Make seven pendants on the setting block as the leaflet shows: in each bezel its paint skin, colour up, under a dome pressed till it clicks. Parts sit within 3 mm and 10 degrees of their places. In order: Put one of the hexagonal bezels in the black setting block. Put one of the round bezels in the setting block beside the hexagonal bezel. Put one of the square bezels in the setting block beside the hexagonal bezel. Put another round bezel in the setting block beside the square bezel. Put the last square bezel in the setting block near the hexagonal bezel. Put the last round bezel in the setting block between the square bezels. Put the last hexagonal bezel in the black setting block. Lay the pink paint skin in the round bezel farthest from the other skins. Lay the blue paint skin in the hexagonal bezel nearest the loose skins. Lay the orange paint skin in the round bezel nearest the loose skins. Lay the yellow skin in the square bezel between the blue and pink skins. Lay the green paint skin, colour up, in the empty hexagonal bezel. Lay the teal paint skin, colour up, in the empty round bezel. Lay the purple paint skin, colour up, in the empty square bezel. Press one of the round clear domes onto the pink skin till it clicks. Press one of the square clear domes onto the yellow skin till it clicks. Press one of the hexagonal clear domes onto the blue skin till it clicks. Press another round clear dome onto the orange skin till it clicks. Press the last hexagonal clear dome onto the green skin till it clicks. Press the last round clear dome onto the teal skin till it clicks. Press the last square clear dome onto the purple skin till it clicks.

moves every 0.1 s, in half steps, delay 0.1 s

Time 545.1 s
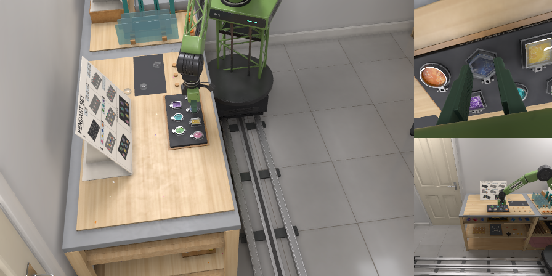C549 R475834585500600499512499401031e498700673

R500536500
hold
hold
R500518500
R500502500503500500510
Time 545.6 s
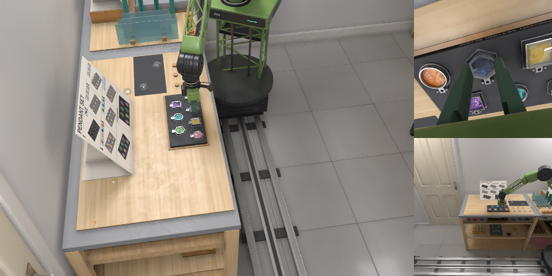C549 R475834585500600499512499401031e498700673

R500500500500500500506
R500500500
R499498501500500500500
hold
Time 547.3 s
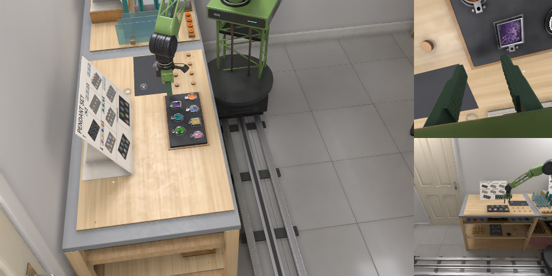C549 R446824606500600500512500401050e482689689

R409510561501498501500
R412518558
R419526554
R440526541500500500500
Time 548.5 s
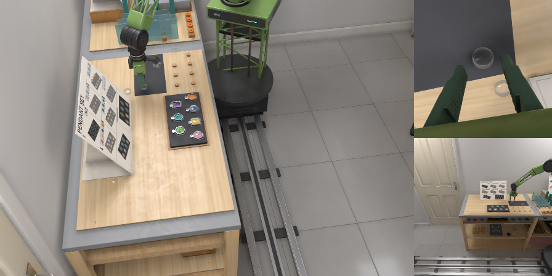C549 R417832627500600500513500401050e463690697

R500524500
R500514500
hold
hold
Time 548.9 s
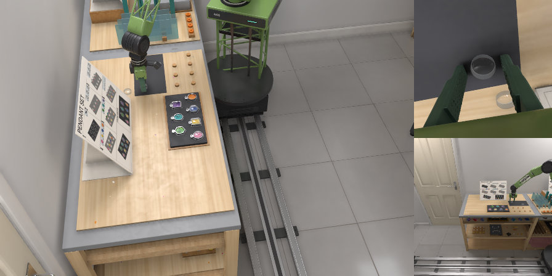C549 R417838627500600500513500401050e462693695

R500500500500500500481
hold
hold
hold
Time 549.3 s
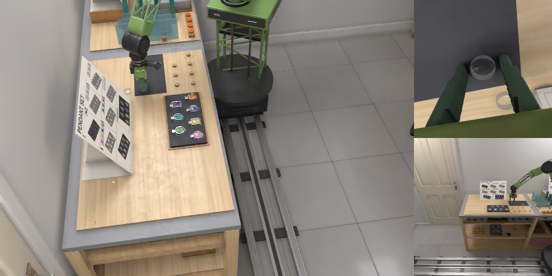C549 R418838626500600500513500401042e462693695

hold
hold
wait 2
R499486501
R501470499500500500492
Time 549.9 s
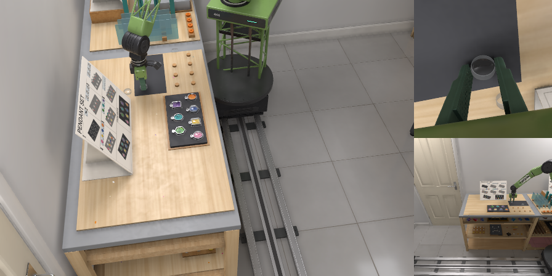C549 R417838627500600500513500401033e462693695

R514452495
R533442486
R565450476
R595470465500500500504
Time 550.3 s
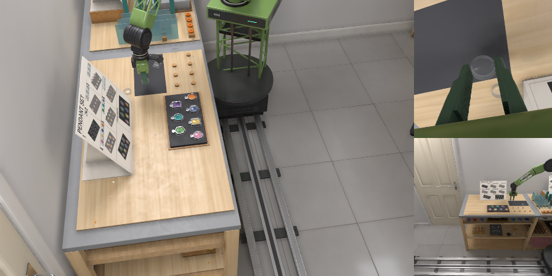C549 R423827624500600500513500401032e466688698

R610488460
R610494460
R611502459
R611506459
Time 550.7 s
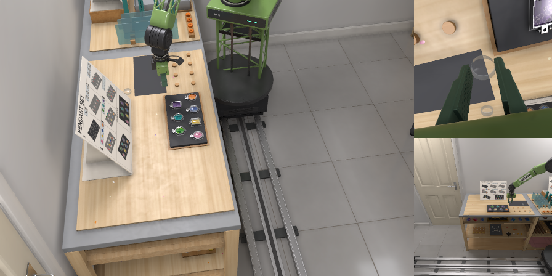C549 R446824615500600500512500401032e480684694

R608508461
R599512464
R575512473
R546510482
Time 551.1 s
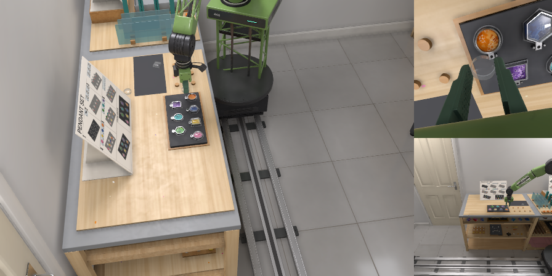C549 R469826606500600500513500401032e494685688

R522504491
hold
hold
hold
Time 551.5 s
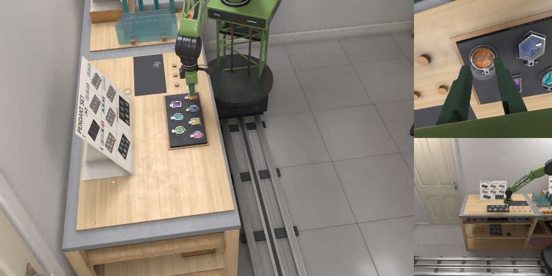C549 R473827604500600500513500401032e497686686

R497514500
R497526500
R499528499
R501520501
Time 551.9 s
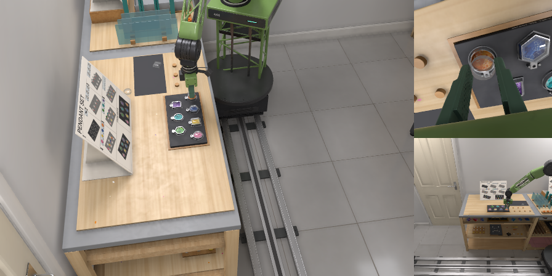C549 R473831604500600500513500401032e496688685

R501514501
R500510500
hold
R499502501
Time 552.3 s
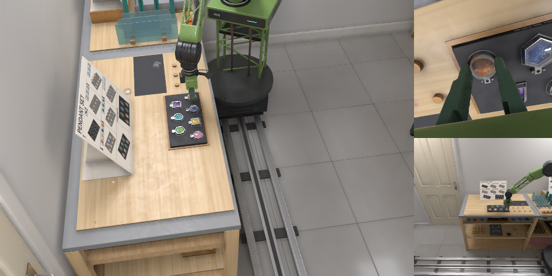C549 R473834604500600500513500401032e496689683

hold
hold
R500512500
R500522500
R500528500
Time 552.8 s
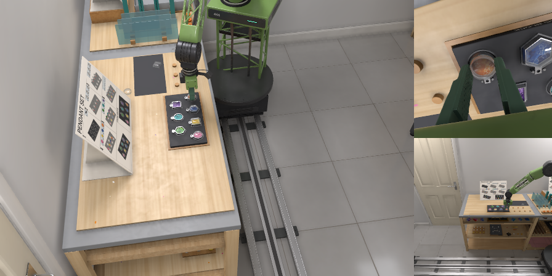C549 R473834604500600499513500401032e496690683

R499532501
R499534501
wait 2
R500516500
R500502500503500500510
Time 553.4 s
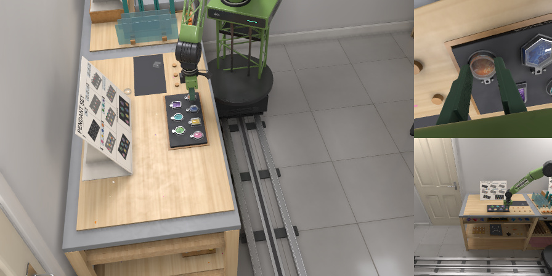C549 R473834604500600499513499401032e496690683

R499498501500500500507
hold
R500498500500500500500
hold
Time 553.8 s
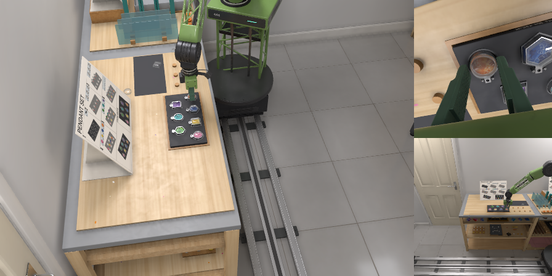C549 R473834604500600500513500401039e496689683

R500500500
hold
hold
R500486500
R498472504500502500504
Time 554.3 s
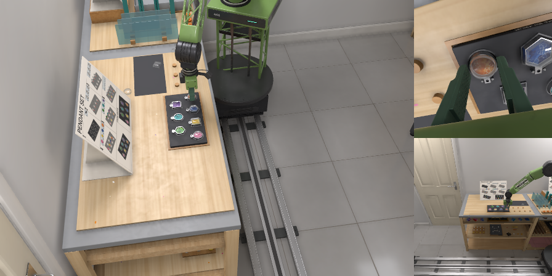C549 R473834604500600500513500401039e496690683

R493460525500510500500
R485460552500522500500
R476470584500540500500
R469488606500558500500
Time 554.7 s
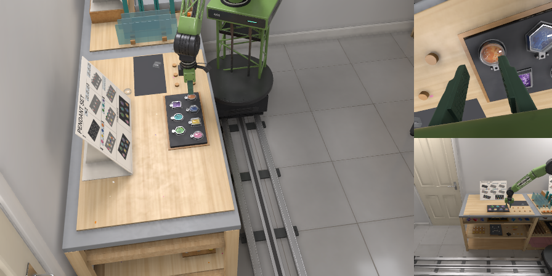C549 R471826610500600500504500400043e496683690

R466496614500566500500
R466498614501566499500
R466500614501566499500
R465500616503566500500
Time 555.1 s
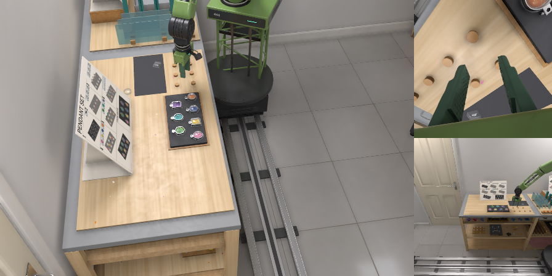C549 R465824634500600499458499409043e492673704

R466498617501564501500
R466500614500564500500
R466504614501566499500
R465508613503566500500
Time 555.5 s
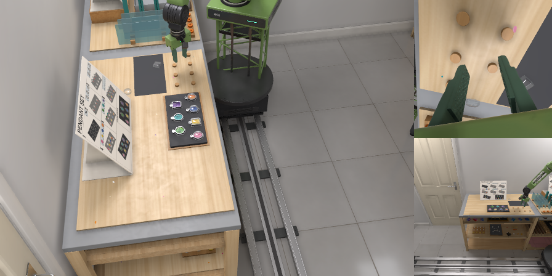C549 R458824661500600499419500442043e487665718

R466520609501564501500
R471528602500562500500
R478526574501548499500
R486520545503528500500
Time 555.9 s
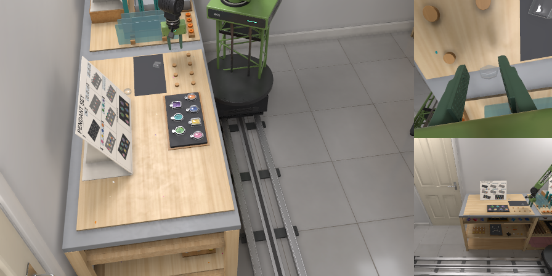C549 R452828685500600499401500488043e480661728

R495512521501512501500
hold
hold
hold
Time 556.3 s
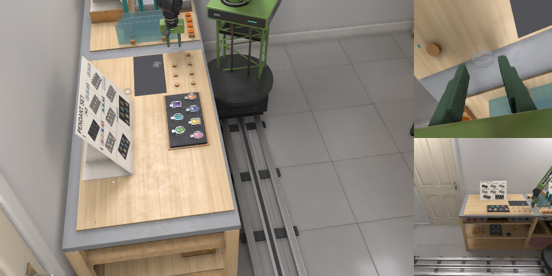C549 R450831691500600500400500502043e477662729

R500512500501500499500
R500526503500500497500
R500530503500498497500
R501526501
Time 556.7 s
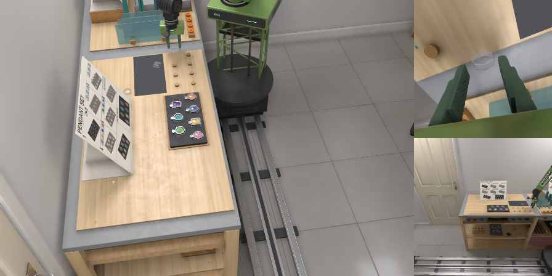C549 R450834692501600500400501501043e475664727

R501520499
R500514500
R500506500
hold
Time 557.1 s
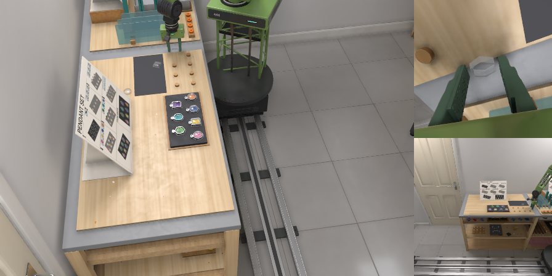C549 R450838692502600500400502501043e473666724

hold
R500502500500500500487
hold
hold
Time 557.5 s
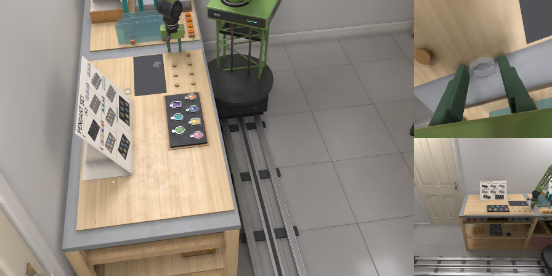C549 R450839692501600500400501501039e473667723

hold
hold
hold
R500492500
R500486500
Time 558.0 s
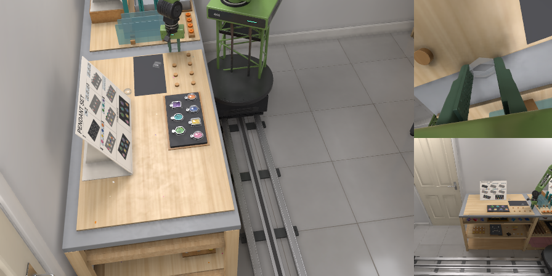C549 R450839692502600500400502501032e473667723

R500482500
R497484494
R494490481
R492498470500500503500
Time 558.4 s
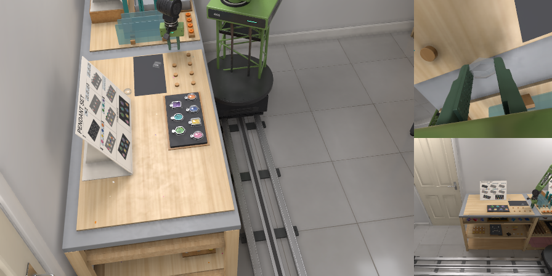C549 R450835691501600500400501501032e474665726

R493502477
R498502489
R500506497
R501508499500500500509
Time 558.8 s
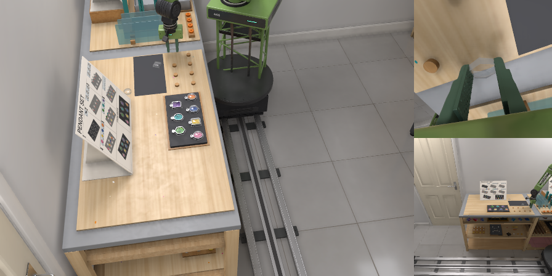C549 R449836687500600500400500501032e475666723

R500506500
hold
hold
hold
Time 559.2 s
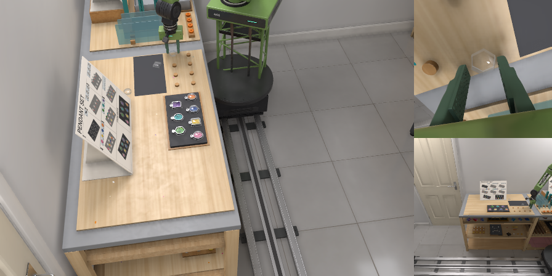C549 R449837687500600500400500501041e474667723

hold
R500486500
R500474500500500500508
R501474501
R500482500
